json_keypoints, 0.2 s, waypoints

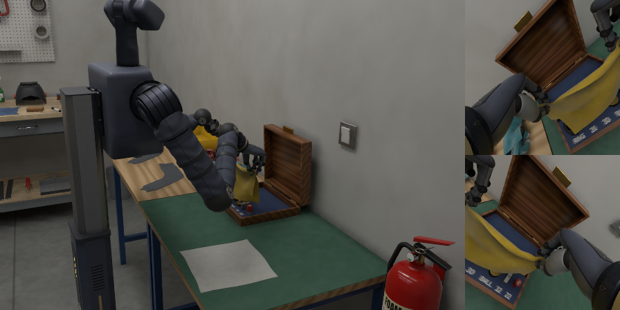R 519 -24 1017, 15 1 -99, 99 8 15, 0, tips 15 33 125, 23 46 124, 6 48 125, -10 42 60, -21 40 54. L 531 168 1017, 14 -3 -99, -97 20 -15, 1, tips 15 -32 124, 23 -46 124, 6 -51 124, -10 -41 60, -22 -40 55. Camera -332 -1385 1607, 46 83 -31, 88 -48 1
{"right": {"points": [500.6, -24.8, 1136.0, 508.9, -24.6, 1015.8, 528.6, -23.1, 1018.9], "thumb": [14.8, 33.0, 124.6], "index": [23.2, 46.1, 124.3], "middle": [5.7, 47.6, 125.0], "ring": [-10.3, 41.5, 60.2], "little": [-21.4, 40.1, 54.4]}, "left": {"points": [513.7, 171.8, 1135.6, 520.6, 170.0, 1015.4, 541.1, 165.8, 1018.5], "thumb": [15.0, -32.2, 123.9], "index": [23.4, -45.9, 124.0], "middle": [5.9, -50.8, 124.1], "ring": [-9.6, -41.5, 60.3], "little": [-21.6, -39.9, 54.7]}}

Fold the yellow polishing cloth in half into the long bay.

{"right": {"points": [508.6, -24.2, 1134.4, 519.9, -23.9, 1014.5, 539.6, -22.4, 1018.0], "thumb": [15.5, 39.6, 122.6], "index": [22.4, 44.3, 123.5], "middle": [6.0, 46.7, 123.9], "ring": [-10.4, 41.6, 60.1], "little": [-21.1, 40.6, 53.7]}, "left": {"points": [522.2, 171.7, 1134.1, 532.5, 169.6, 1014.1, 552.0, 165.6, 1017.5], "thumb": [15.3, -34.6, 123.0], "index": [22.7, -43.9, 123.2], "middle": [5.9, -51.3, 124.0], "ring": [-9.8, -41.0, 59.6], "little": [-21.0, -40.6, 54.0]}}
